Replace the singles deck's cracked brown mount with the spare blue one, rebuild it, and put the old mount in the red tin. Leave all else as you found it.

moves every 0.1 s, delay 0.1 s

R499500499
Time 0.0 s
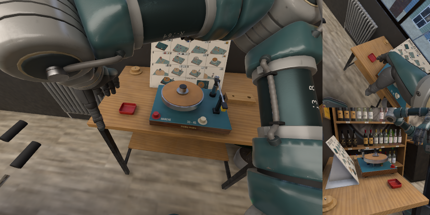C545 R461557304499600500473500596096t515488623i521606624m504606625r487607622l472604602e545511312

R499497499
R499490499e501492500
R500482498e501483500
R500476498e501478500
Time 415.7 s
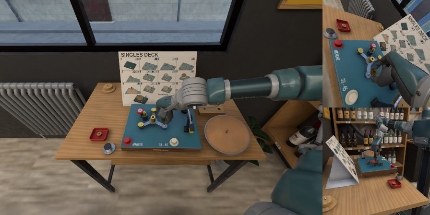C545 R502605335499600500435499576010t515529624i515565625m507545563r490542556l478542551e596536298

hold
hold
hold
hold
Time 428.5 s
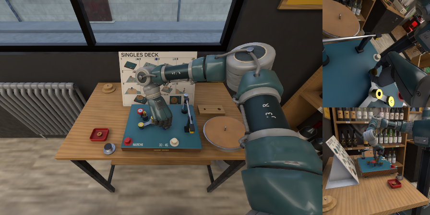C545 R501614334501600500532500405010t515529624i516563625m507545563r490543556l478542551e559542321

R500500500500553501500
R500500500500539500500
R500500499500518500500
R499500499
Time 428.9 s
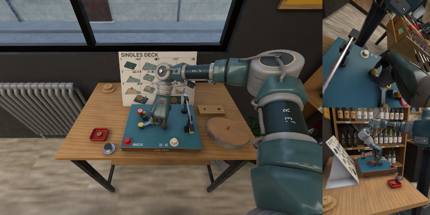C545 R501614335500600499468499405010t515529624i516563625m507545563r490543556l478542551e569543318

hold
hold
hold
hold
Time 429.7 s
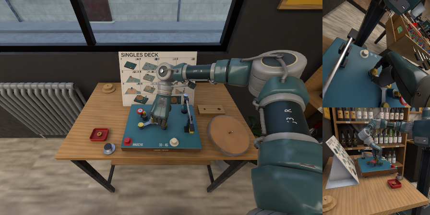C545 R501614335500600500480500402011t516528624i516564626m507545563r490543556l478542551e566543320

R499499498500450500500t499498500i500501500
R500499498500448499500t499497500i500501500
R500499498500448499500t500496500i500502500e473494505
R500499498500448499500t500498500i500503499e478488502
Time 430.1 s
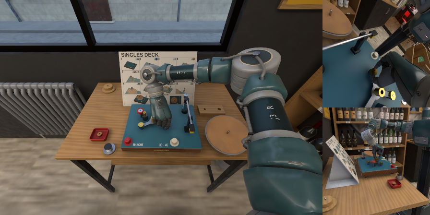C545 R501614335499600500551500414015t515526624i515567626m507545563r490543556l478542551e554542322

R500499498500448499500e480479499
R500499498500449500500i500502500m500499505r500498504l501498504
R500499498500449500500t500499500m500499506r500499504l500499503e495485497
R500499499500449500500m500500506r500498507l501498506
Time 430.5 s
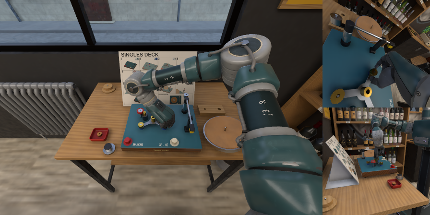C545 R502614334499600500596501474018t516524624i515570625m507544566r490542558l478541553e549535322

R500499499500448499500m499500506r500499504l500499503
R500499499500448499500m499499505r500500503l500500503
R500499499500449500500r500500502l500500502
R500500499499449500500m500500502r500500502
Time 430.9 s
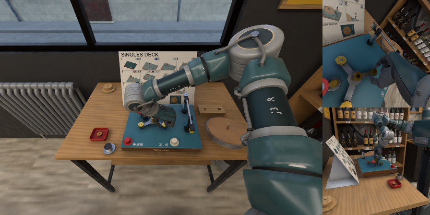C545 R502614335500600500588500548018t515524624i515570626m506543573r490541563l478540557e555530320

R500500499500449500500r500500502
R500500499500449500500r500500502l501500501
R499499499500448501500e551505481
R499500499499448501500r500499501e557520478
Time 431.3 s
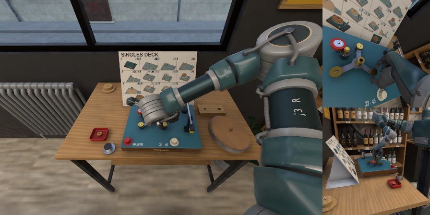C545 R502614335500600500530500595018t515524624i515570626m506544574r490541566l479540559e572530314

R500500499500449500500e558524474
R500500500500452501500
R499499500501470501500
R499499501501489501500
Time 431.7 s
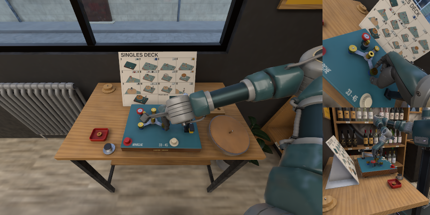C545 R502614335501600500460500592018t515524624i515570626m506544574r490540566l479540559e590536305

hold
R500500500
hold
hold
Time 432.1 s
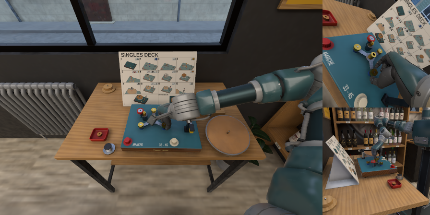C545 R502614335500600500457500590018t515524624i515570626m506544574r490540566l479540559e591537304

hold
hold
hold
Rt500503501i500495500
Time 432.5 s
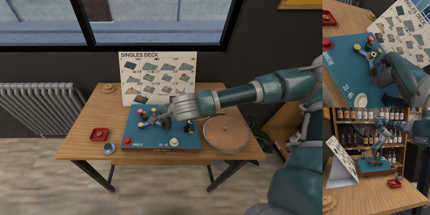C545 R502614335500600500457500590018t515524624i515570626m506544574r490540566l479540559e591537304

hold
Rt500504500i500495500
hold
Rt500505499i500495499m500500499r500500499
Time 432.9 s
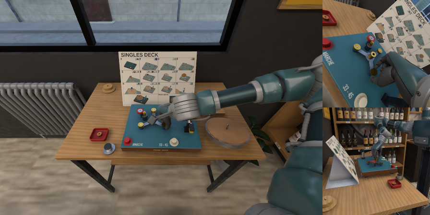C545 R502614335500600500457500590013t516527625i516566626m506544574r490540566l479540559e591537304

Rt500510498i501490497m500500497r500500497l500500498
Rt501514496i502485495
Ri502486496m500500497r500500497l501500497
R499499498500508500500t501514496i502486496m500500497r500500497e499505503
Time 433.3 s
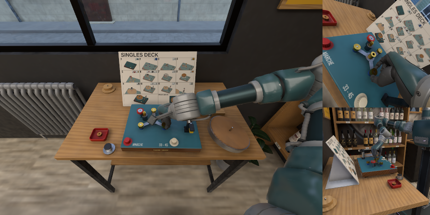C545 R502614335500600500457500590010t516529624i515564625m506544571r490540564l479540557e591537304

R499499498500528500500m500500497r500500497l501501498
R499500498500545500500m500500497r500500497l500500498
R499499498500552499500m500500497r500500497l500500498
R499499498500553499500
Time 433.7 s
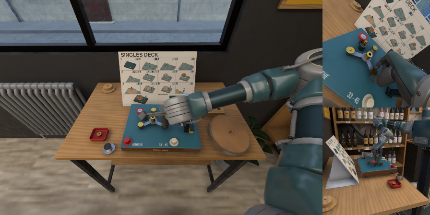C545 R502614335499600500502500600009t514530624i516564625m506544568r490540560l479540554e578538313

R499499498500554499500m500500497r500501497l500501498e450498522
R499499498500554499500
R499499498500553499500e459496512
R499499498500553499500m500501498r500501499l500501499e462488507
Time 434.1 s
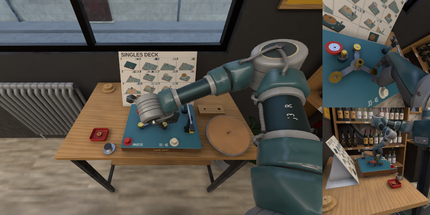C545 R502614335499600500572501570009t514530624i516564625m506544564r490540557l478541552e559537320

R499499498500554499500e466483503
R499499499500554499500
R499499499500553500500t503513497r500502499e488504503
R499499499500552500500
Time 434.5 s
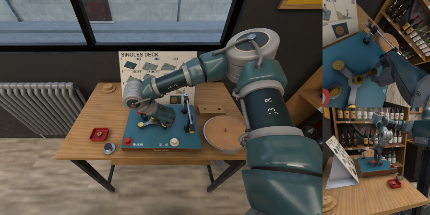C545 R502614334500600500600500498010t515530624i516564625m506545563r490541557l478542551e549535322

R499499499501552500500
R499500499500553500500
R499499500500553500500
R499500500500553500500
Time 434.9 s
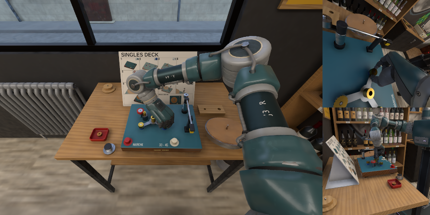C545 R502614334500600500570500428010t515529624i516564625m506545563r490543556l478542551e552539322

R499500499501553500500
R499500499501553500500
R500500500500552500500
R500500500500544500500
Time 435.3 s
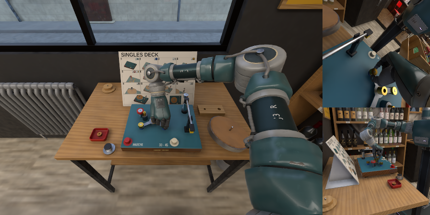C545 R501614335500600500498500400010t515529624i516564625m506545563r490543556l478542551e565542319

R499500499500525500500
R499500499
hold
hold
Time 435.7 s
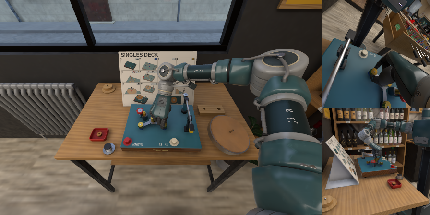C545 R501614335500600499467499406010t516529624i516564625m506545563r490543556l478542551e570543318

R500500499501499500500i502487496
R500500499501495500500t501506498i501494498
R500500499500488500500t500499500i499500500
R499500498500472500500i500501500
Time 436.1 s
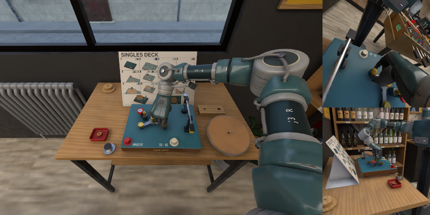C545 R501614335500600500472500404011t516529624i515565625m506545563r490543556l478542551e568543319

R499499498500457500500t500498500i500501500
R499499498500449500500t500498500i501501500e465496510
R499499498500448500500t500497500i501503500
R500499498500448499500t500497500i500503500
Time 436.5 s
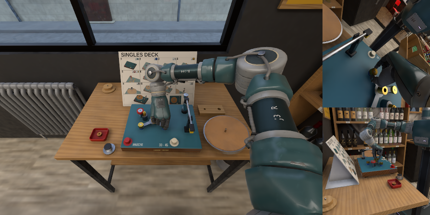C545 R501614335499600500534500406014t516527624i515567626m506545563r490543556l478542551e556542322

R500499498500448499500
R500499498500448499500m500499505r500498504l501498502e483487500
R500499498500449499500m500499506r500499504l500499503e485477497
R500498499500449500500t500499500m500500506r500498507l500498506
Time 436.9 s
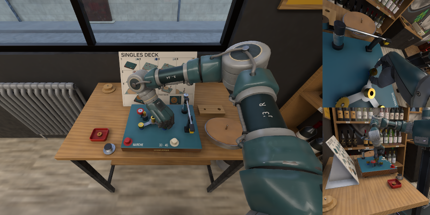C545 R502614334500600500590500456017t516524624i515570626m506544565r490542558l479541552e548536322

R500498499500448500500m500500506e501485496
R501500499500448500500t499499500m500500505r499500503l500500503
R500500499500449500500m500499504r500500502l501500502
R500499499500449500500m500500502r500500502
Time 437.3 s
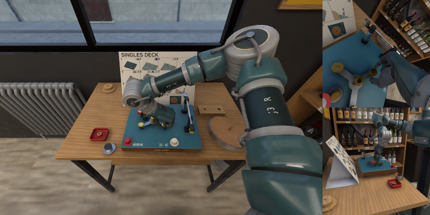C545 R502614334500600500595500531018t515523624i515570626m506544573r490541564l478540558e552530320

R500499499500449500500
R500499499500449500500r500500501l500500501
R500500499500449500500r500500501
R500500499500448500500e552510482
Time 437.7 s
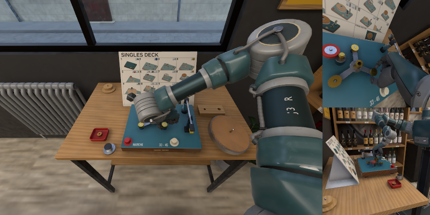C545 R502614335500600499548501588018t515523624i515570626m506543574r490540565l479539559e566528316

R499500499500448500500e559523479
R499500499500449501500e560531474
R500500500500452501500
R500499500501470501500
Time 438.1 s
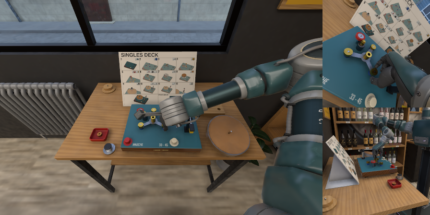C545 R502614335501600499474501597018t515523624i515570626m506544574r490540566l479539559e588537306

R499499500501489501500e513507491
hold
hold
R500499500
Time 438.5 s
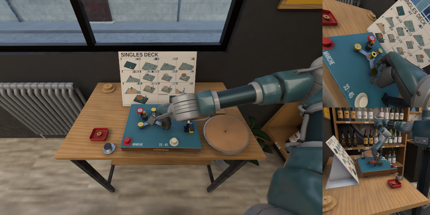C545 R502614335500600501457500590018t515523624i515570626m506544574r490540566l479539559e591538304

hold
Rt500501500i500499500
Rt500505500i500495500
hold
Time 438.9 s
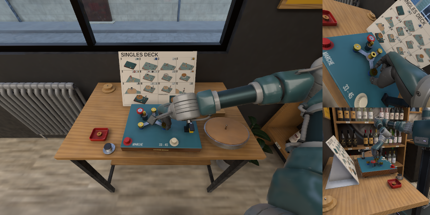C545 R502614335500600500457500590018t515524624i515569626m506544574r490540566l479539559e591538304

Rt500505500i500494500
Rt500501500i500498500
Rt501505499i501493498m500500499r500500499l500500499
Rt501511497i502488496m500500497r500500497l500500497
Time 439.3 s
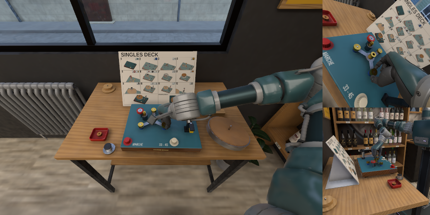C545 R502614335500600500457500590012t515528624i515566626m506544574r490540566l479539559e591538304

Rt501513496i502486495l501500497
Rm500500497r500500497
R500499498500513500500t501513496i501486496m500500497r500500497l501501498
R500499498499535500500m500500497l501500498
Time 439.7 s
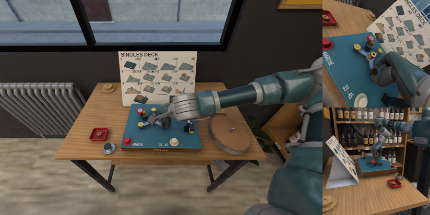C545 R502614335500600500459500591010t515529624i516564625m507544570r490540562l479539556e590539305

R499499498500549499500m500500497r500500497l500500498
R498499498501553499500m500500497l500500498e449495530
R498499498501553499500m500500497r500500497l500500498
R499499498500553499500
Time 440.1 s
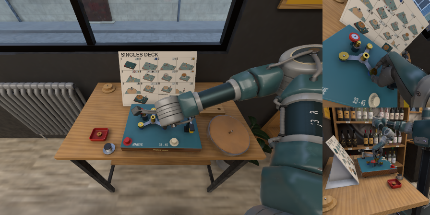C545 R502614335499600500527500596009t514529624i515564625m507544567r490540559l479540554e571538316

R499499498500554499500t503513497m500500497r500501498l500501498e457503516
R498499498500554499500e456488510
R498499498501554499500e461484506
R498499499501554499500m500501499r499501499l500501499e470488503
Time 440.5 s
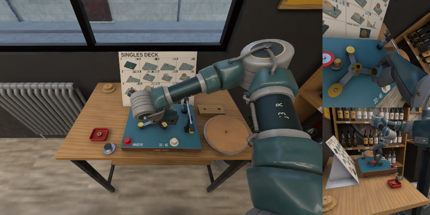C545 R502614334500600500587500550009t514529624i515564625m507544563r491541557l479541552e554535321

R499499499500553500500e479495502
R498499499500553500500
R498499500500554500500r500502499
R498499500500554500500e504511502
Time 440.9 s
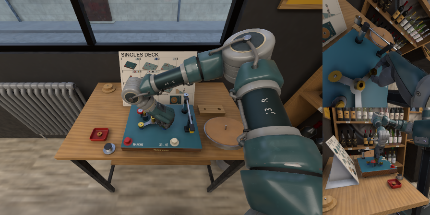C545 R502614334500600500596500474010t514529624i515564625m507545563r490542556l478542551e548536322

R499500500500553500500
R499500500501553500500
R499500500501553500500
R499500500501553501500
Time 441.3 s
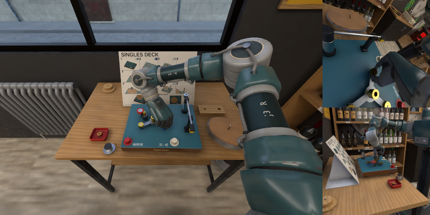C545 R501614334501600500550500413010t514530624i515564625m507545563r490543556l478542551e555540322

R500500500500553501500
R500500500500553501500
R500500500500540500500
R500500499501519500500
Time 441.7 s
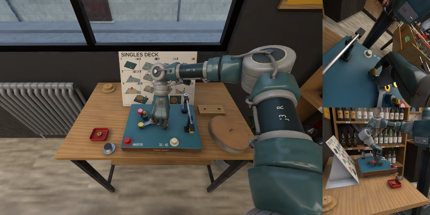C545 R501614335500600499476499403010t514529624i515564625m507545563r490543556l478542551e568542318

hold
hold
Rt503508498i501492498
Rt503504499i501495499
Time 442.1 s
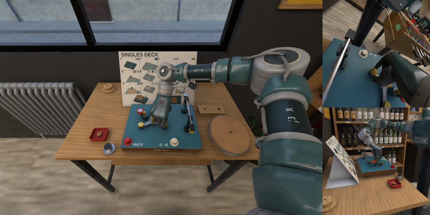C545 R501614335500600500468500405010t514529624i515564625m507545563r490543556l478542551e569541318

R500500499500496500500t501502500i500498500
R500500499500490500500t499500500i500500499
R499500499500476500500t499500500i500501500
R499500498500460500500t500499500i500501500
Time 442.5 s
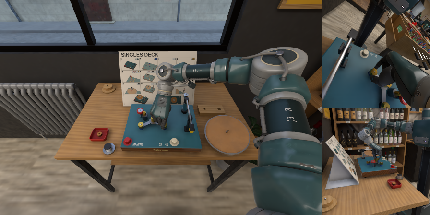C545 R501614335500600500478500402012t514528624i515566625m507545563r490543556l478542551e566542319

R499499498500450500500t500498500i500501500e466498510
R499499498500448500500t500496500i500503500
R499499498500448500500
R500499498500448499500m500500502r500499501l500499501e477492503
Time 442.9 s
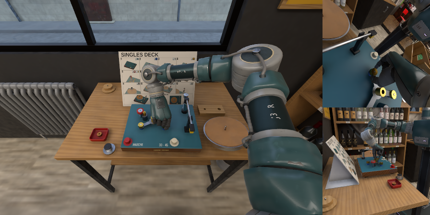C545 R501614335499600500548501412016t514525624i515568626m507545563r490543556l478542551e554541322

R500499498500448499500m500499506r500499502
R500499498500448499500t501499500m500498507r500498506l500499504
R500499498500449500500m499499507r500499504
R500499499500449500500m500500502r500499506l501499506e501488497
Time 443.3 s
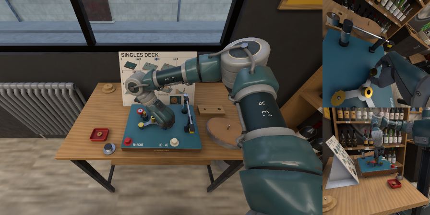C545 R502614334500600500596500470017t515524624i515570626m507543569r490541560l478540553e550537322

R500499499500449500500m500500502r500499505
R500499498500448499500m500500502l501499504
R500499499500448500500
R500500499500449500500m500500502r500500501
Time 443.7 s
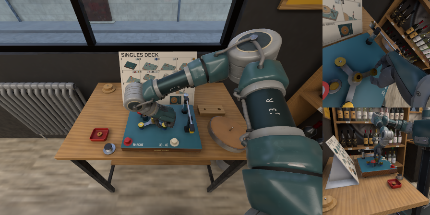C545 R502614334500600500589500545018t515523624i515570626m507543572r490540565l479539559e555532320

R500499499500449500500m500501502e532490488
R500500499500449500500
R499500499500448500500
R500500499500448500500e557515478
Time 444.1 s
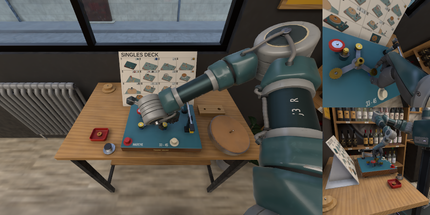C545 R502614335500600500534500594018t515523624i515570626m507544574r490540566l479539559e570529314

R500499499500449501500e561530474
R500500500500450501500
R500500501500466501500
R499499501500486501500
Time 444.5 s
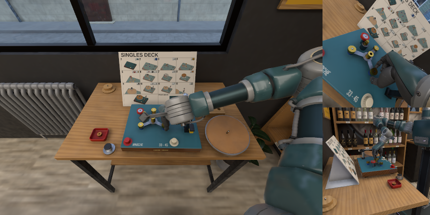C545 R502614335500600500462500593018t515523624i515570626m507544574r490540566l479539559e590538305

hold
hold
hold
hold
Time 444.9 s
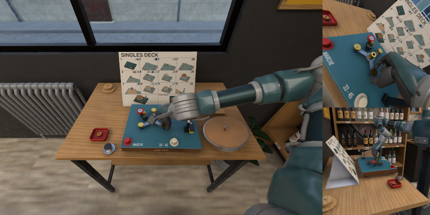C545 R502614335500600500457500590018t515523624i515570626m507544574r490540566l479539559e591538304

Ri500498500
Rt500505500i500494500
Ri500494500
Rt500505500i500495500
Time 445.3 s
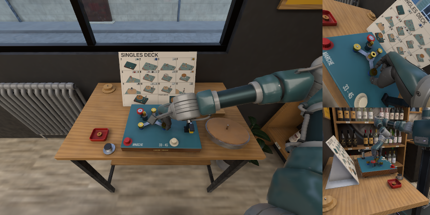C545 R502614335500600500457500590014t515526624i515567626m507544574r490540566l479539559e591538304

Rt500501500i500497499
Rt500505499i501492498m500500499r500500499l500500499
Rt501510497i502487496m500500497r500500497l500500497
Rt501513496i502485495l501500497
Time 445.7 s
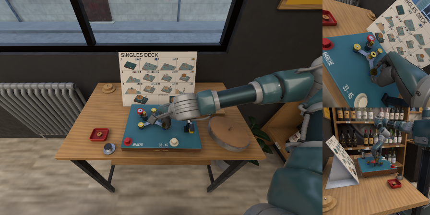C545 R502614335500600500457500590011t515528624i515564626m507544573r490540565l479539559e591538304

Rm500500497r500500497
R499500498500513500500t501513496i502485495m500500497r500500497l501501498
R499499497500534499500m500500497l500500498
R499499497500549499500t501513497m500500497r500500497l500500498
